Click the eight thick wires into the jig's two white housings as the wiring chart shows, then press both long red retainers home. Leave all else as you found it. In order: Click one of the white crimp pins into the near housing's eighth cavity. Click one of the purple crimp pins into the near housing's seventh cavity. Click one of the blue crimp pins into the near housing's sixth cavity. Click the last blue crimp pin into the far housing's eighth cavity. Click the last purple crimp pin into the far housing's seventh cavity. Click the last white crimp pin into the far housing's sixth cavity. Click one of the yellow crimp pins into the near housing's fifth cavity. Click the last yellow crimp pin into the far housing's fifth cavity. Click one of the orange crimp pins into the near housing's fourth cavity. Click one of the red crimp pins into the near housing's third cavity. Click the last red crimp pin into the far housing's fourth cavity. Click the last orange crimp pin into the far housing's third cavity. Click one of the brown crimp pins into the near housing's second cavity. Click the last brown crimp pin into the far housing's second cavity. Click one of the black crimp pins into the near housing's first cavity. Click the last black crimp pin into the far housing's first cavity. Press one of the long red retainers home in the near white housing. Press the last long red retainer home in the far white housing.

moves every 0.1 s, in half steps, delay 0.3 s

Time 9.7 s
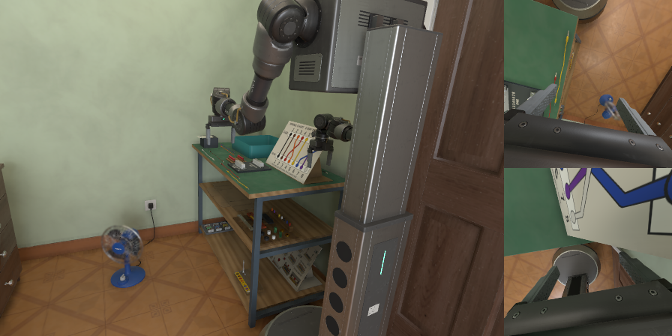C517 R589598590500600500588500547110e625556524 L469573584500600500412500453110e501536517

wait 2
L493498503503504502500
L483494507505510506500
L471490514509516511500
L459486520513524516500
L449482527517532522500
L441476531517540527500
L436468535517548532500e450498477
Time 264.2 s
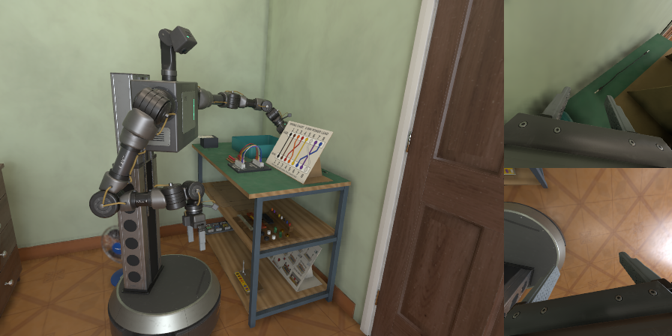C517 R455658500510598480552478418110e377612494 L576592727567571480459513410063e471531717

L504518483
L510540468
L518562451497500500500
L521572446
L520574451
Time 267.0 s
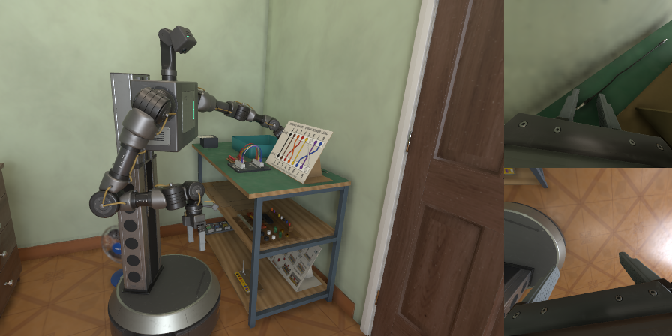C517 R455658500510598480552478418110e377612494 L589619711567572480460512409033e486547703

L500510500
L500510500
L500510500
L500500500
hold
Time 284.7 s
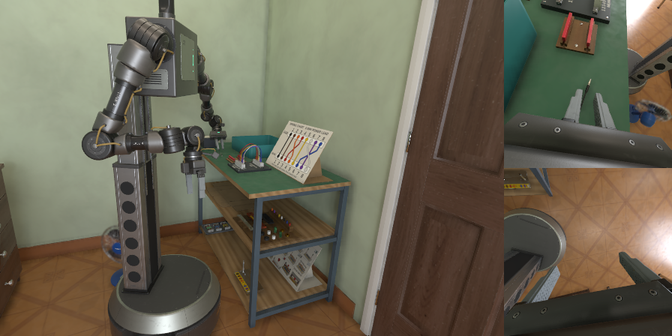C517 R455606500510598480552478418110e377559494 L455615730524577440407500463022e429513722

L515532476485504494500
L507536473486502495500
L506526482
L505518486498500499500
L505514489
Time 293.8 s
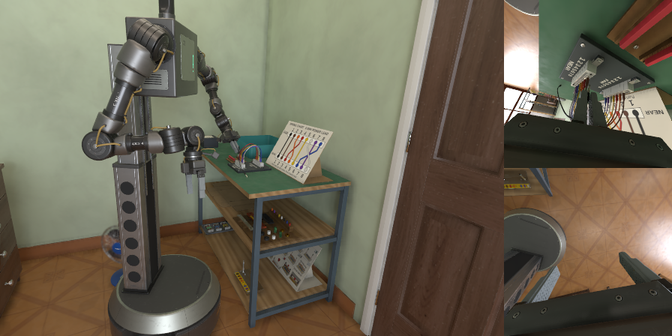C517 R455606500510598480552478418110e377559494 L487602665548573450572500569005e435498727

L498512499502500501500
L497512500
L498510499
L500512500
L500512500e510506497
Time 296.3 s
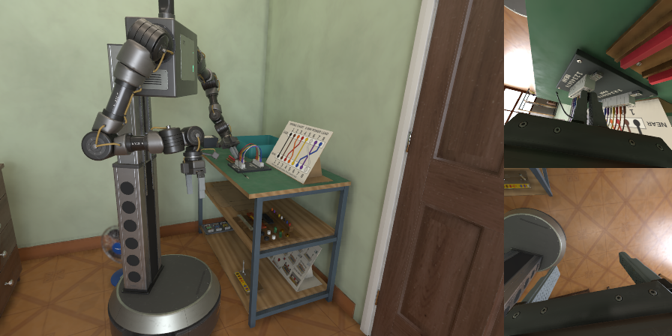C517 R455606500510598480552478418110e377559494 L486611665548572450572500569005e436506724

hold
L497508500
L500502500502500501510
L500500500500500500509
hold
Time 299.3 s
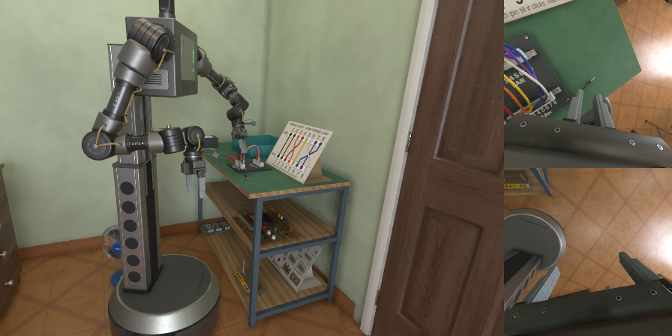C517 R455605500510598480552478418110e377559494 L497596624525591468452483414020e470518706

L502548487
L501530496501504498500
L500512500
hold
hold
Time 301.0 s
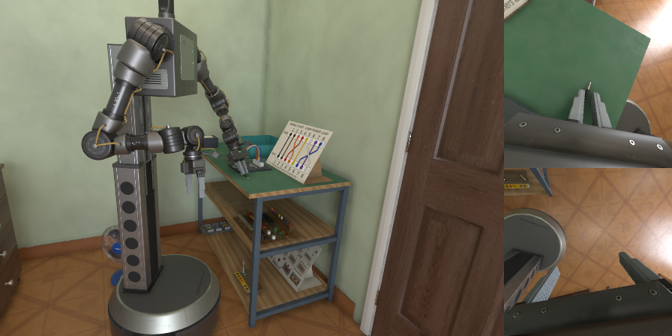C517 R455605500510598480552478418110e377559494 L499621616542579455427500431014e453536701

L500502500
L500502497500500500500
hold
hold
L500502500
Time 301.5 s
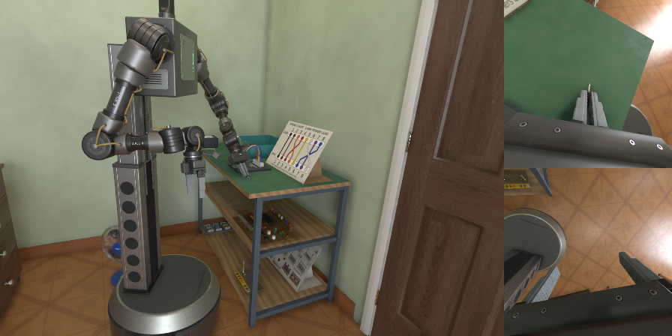C517 R455605500510598480552478418110e377559494 L500622615543578455427500431005e453537700

hold
hold
L506476495500494503500
L511448491499484509500
L512416501489464519500
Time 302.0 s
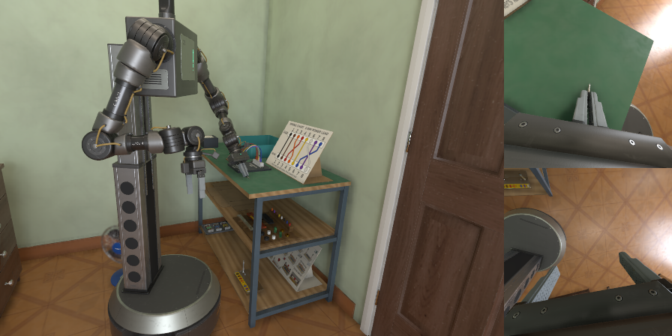C517 R455606500510598480552478418110e377559494 L500622615543578455427500431005e453537700

L502402521476444530500
L490392545467428536500
L480394559461418538500
L471404575457412540500
L469416591455410542500
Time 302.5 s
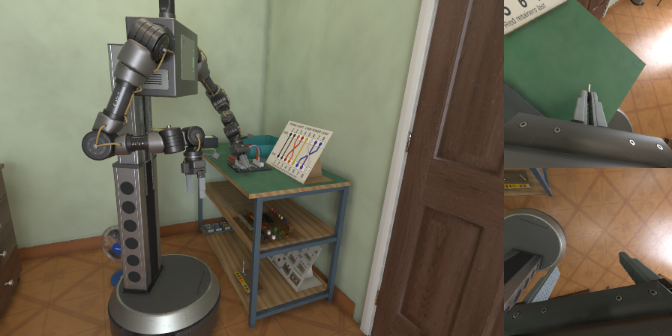C517 R455606500510598480552478418110e377559494 L502605616543581459452482414005e454528708

L471430607454408541500
L474444616452408540500
L481458624449410540500
L487470628449412540500
L500488628448414542500
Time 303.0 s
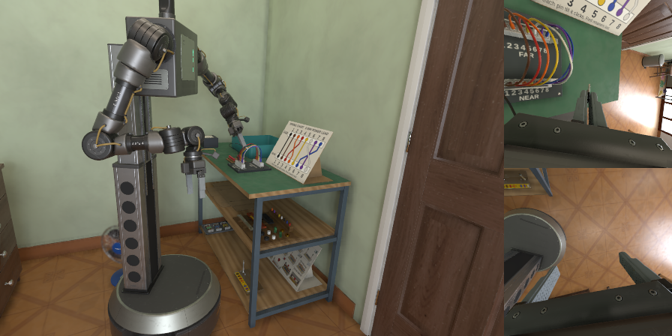C517 R455606500510598480552478418110e377559494 L495583638545581463533446423005e442502725

L511504626445414542500
L525524613443416543500
L538544598441420544500
L548566564444430544500
L555580529445442542500
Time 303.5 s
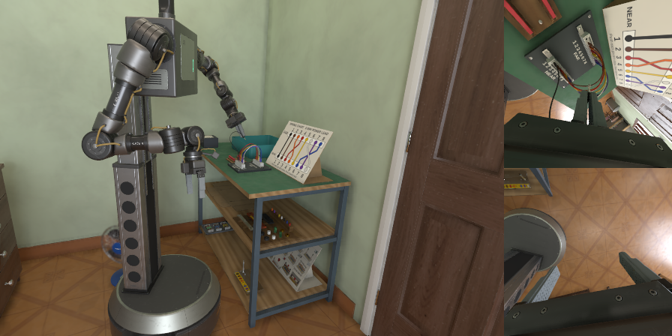C517 R455606500510598480552478418110e377559494 L495579670545580460587450498005e432479730

L560582491456462535500e549598476
L561578470467478526500
L544560470484492513500
L517542483
L502520494
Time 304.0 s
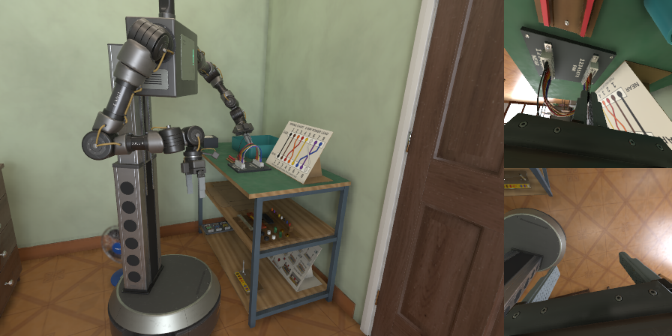C517 R455605500510598480552478418110e377559494 L508597679540574446584495554005e441499726

L497508498
hold
hold
hold
hold
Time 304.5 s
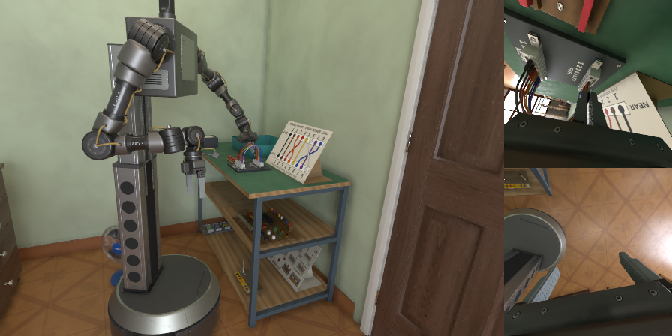C517 R455605500510598480552478418110e377559494 L511605676539573443583500556005e444505723

L500504500
L502508501
L502512501
L502512501
L500512500
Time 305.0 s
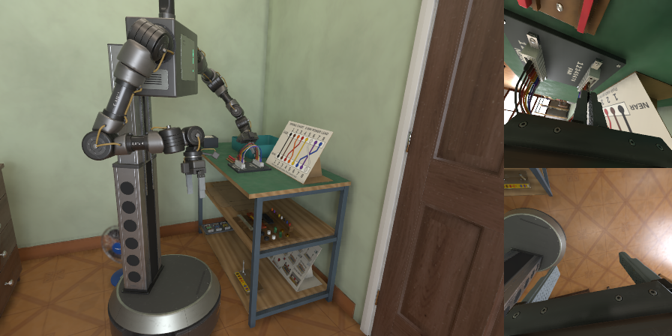C517 R455606500510598480552478418110e377559494 L512605676539573443583500556005e444506723

L500510500
L498508499
L500508497
hold
hold
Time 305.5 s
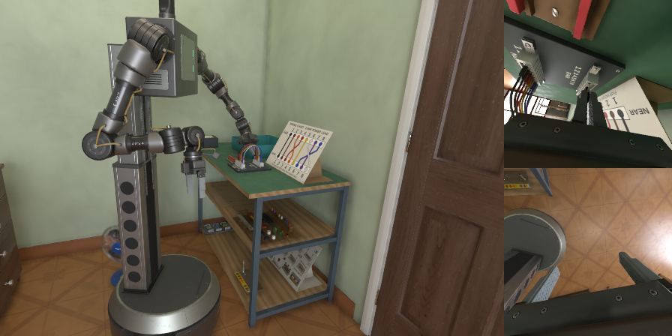C517 R455606500510598480552478418110e377559494 L512608676539573443583500556005e445508722

hold
L500504500
L500508500
L500512500
L499514502
L498514503
L498514503
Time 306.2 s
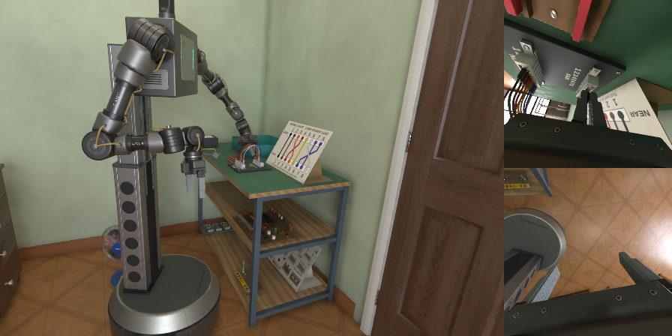C517 R455606500510598480552478418110e377559494 L512609676539573443583500556005e445509721

L497518505
L497520505
hold
hold
L499506502
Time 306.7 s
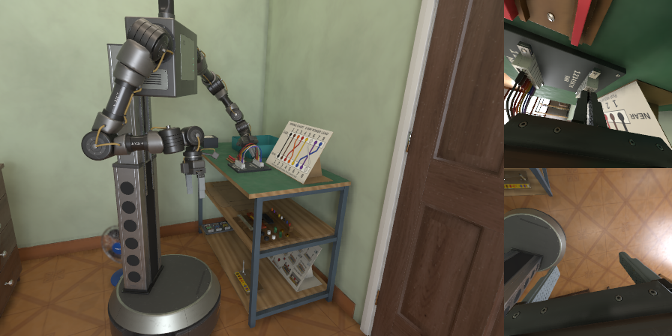C517 R455606500510598480552478418110e377559494 L512611676539572443583500556005e445511721

L500500500500500500510
L500500500499500502509
hold
hold
L499494502501500498503
L486478517507504497500
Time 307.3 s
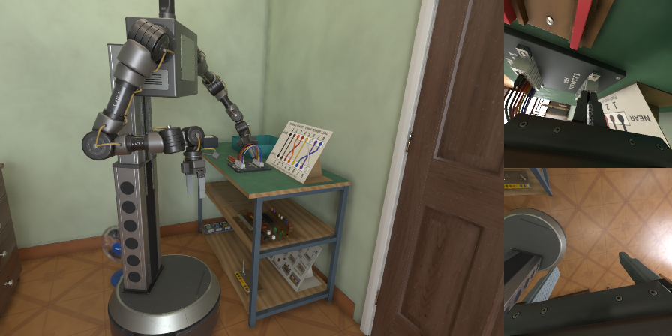C517 R455606500510598480552478418110e377559494 L512612676539572442583500556014e445511721

L468464534516514492522
L448466542540536482500
L433480536562560471523
L429488528574576469500
L429492523576582476522
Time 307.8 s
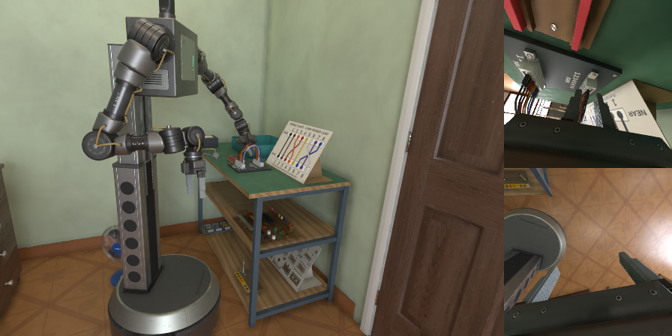C517 R455606500510598480552478418110e377559494 L508607681538575446586493550036e441502725

L432494520573586483500
L430496519571590489523
L433496518568592497500
L434498517565590505517
L439508513557582509500
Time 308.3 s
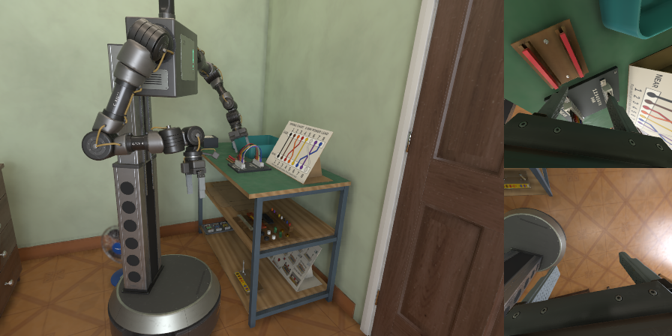C517 R455606500510598480552478418110e377559494 L490604687529593476589464470079e437491728

L449520510546570511500
L470534508527544510500
L489540505511518505500
L499528502
L500512500500500500500
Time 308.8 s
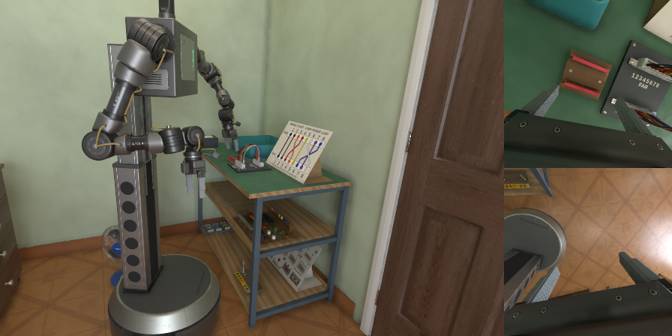C517 R455606500510598480552478418110e377559494 L475606691519598507545498411103e438495727

hold
hold
hold
L501516498
L501532498501498498500
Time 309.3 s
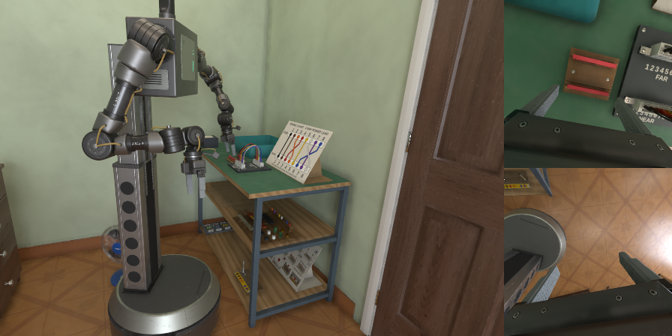C517 R455606500510598480552478418110e377559494 L475611692519598508541500409103e439497726

L500534497e511522491
L498524499501500498497
L501514498
L500512497
L500508500
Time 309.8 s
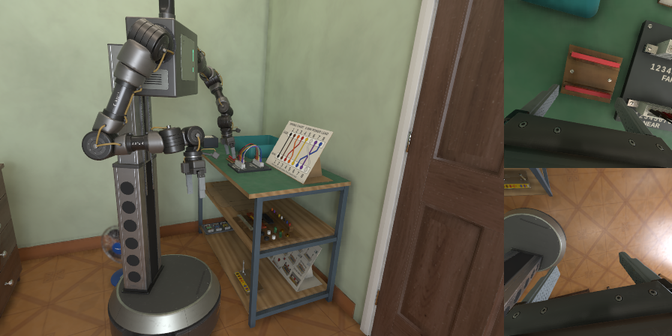C517 R455605500510598480552478418110e377559493 L475616691519598509542500409103e440501725

hold
hold
L500498500500500500460
L500498500500500500460
L500500500500500500460
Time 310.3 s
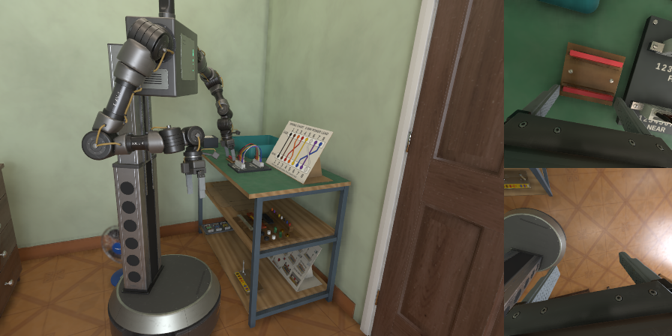C517 R455606500510598480552478418110e377559493 L475619691519598509542500409100e441503725

L500500500500500500490
L500500500500500500490
L500500500500500500490
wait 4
L500474500
L500448497
L501426491
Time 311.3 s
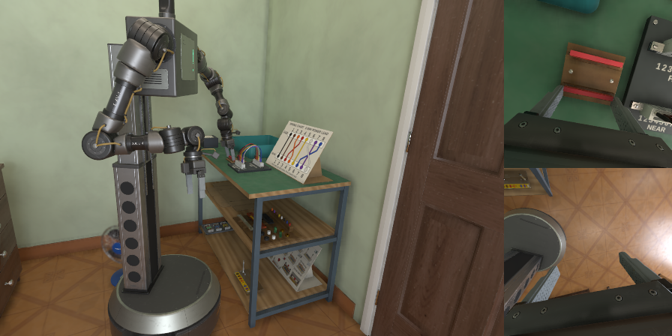C517 R455606500510598480552478418110e377559493 L475619691519598509542500409087e441503725

L503424475
L507446449
L514476422
L516496406
L518500405
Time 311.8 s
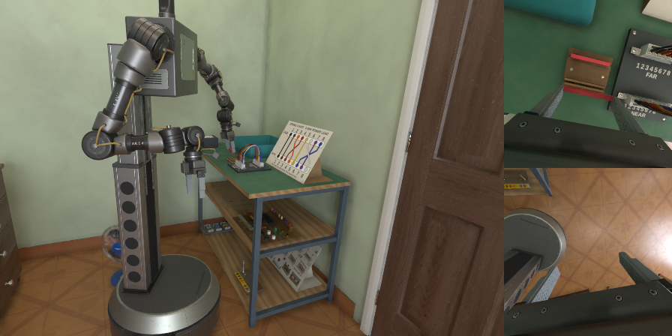C517 R455605500510598480552478418110e377559493 L475603686520598509542500409087e440495727

L524502407
L531502412
L535506419e591558435
L539512432
L534522456
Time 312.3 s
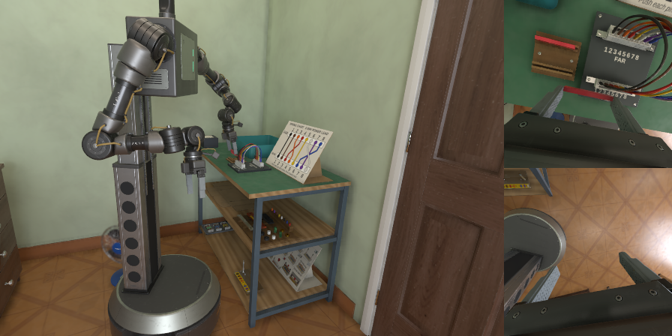C517 R455605500510598480552478418110e377559493 L480603663520598509542500409087e456512716

L523526477
L512518494
hold
hold
hold
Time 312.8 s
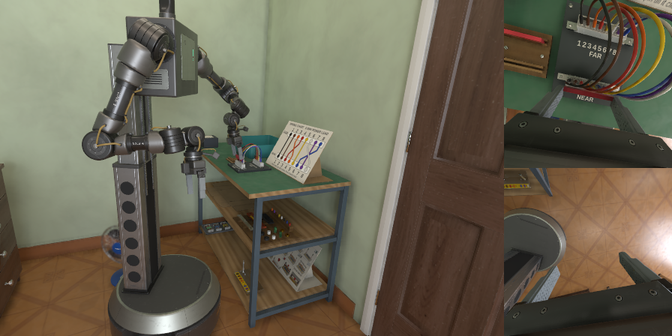C517 R455606500510598480552478418110e377559494 L488607653519598509542501409087e467520706

hold
L501504498
L501508498
L500512500
L502512501498502499500
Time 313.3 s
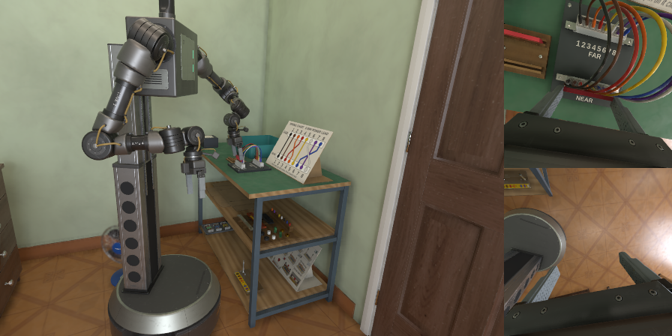C517 R455606500510598480552478418110e377559494 L488608653519598509542500409087e467520706

L502512501
L500510500
L500510500
L500510500
L501510498
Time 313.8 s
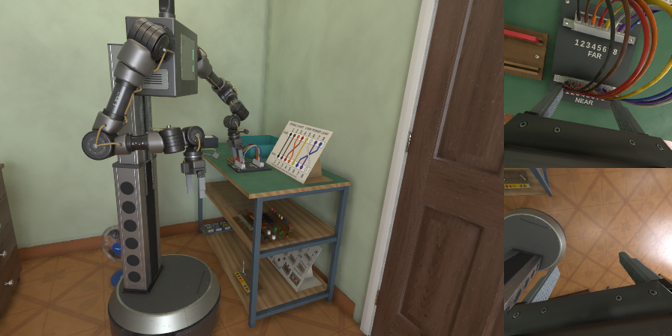C517 R455606500510598480552478418110e377559494 L488611653520598508541499409087e465521707

L498510499
L500510500
L501510498
L501514498
L501520498
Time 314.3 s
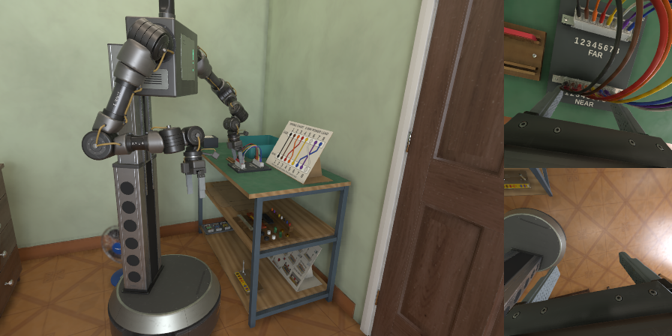C517 R455606500510598480552478418110e377559493 L488613653520598509541500409087e464522706

L500524500
L500524497
L500518497
L500510497
L500506497
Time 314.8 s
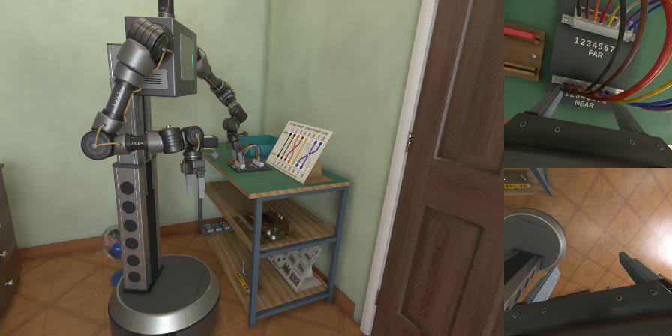C517 R455606500510598480552478418110e377559493 L488614653521597509541500409087e463522707

L500500497
L500496497
hold
hold
L498500499500500500500
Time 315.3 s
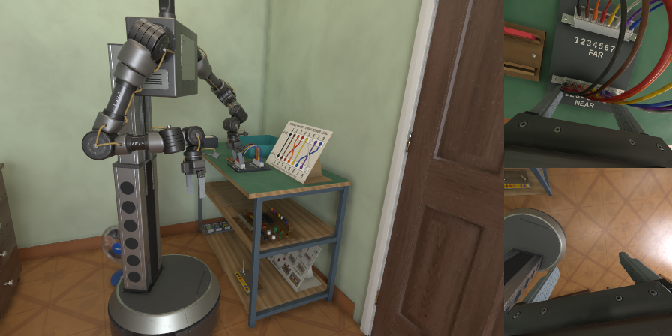C517 R455606500510598480552478418110e377559494 L488614653520598509541500409087e464522706

hold
hold
hold
L500500500
hold
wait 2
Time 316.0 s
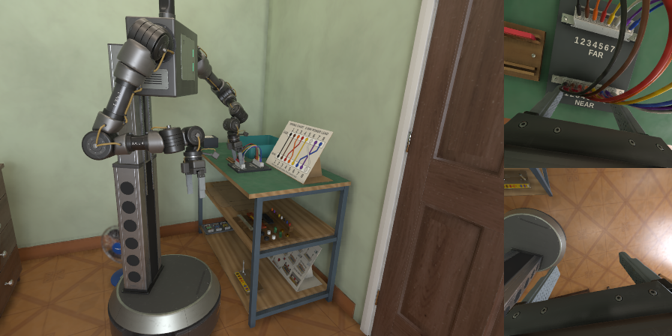C517 R455606500510598480552478418110e377559494 L488614653520598509541500409087e464522706

L500500500500500500515
hold
hold
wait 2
L493480495490496493500
L484450491477490481500
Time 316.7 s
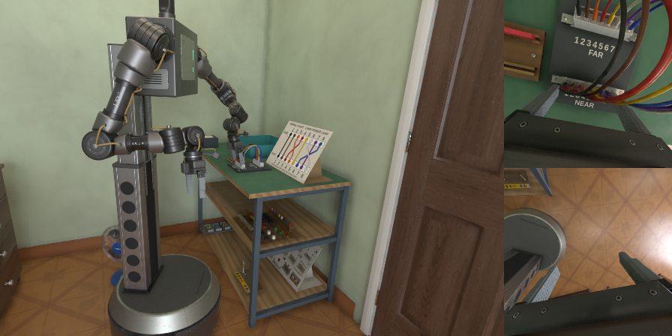C517 R455606500510598480552478418110e377559494 L488614653520598509541500409102e464522706

L479412502470488476500
L480386518471492479500
L487372532473500490500
L491370543479508502500
L497380557488514514500
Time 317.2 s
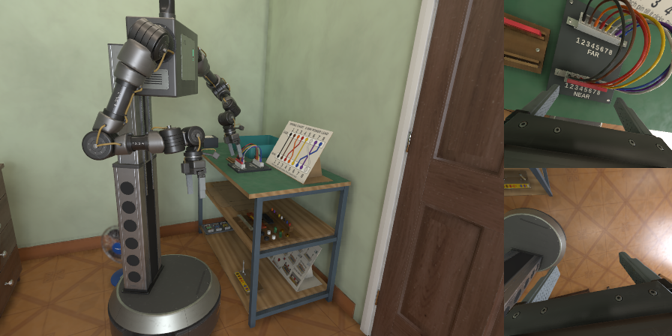C517 R455605500510598480552478418110e377559494 L485599654532595494546479413102e450510720

L494394574495520524500
L495432600502522531500
L497478621507522535500
L505534617510518534500
L512580600511512533503
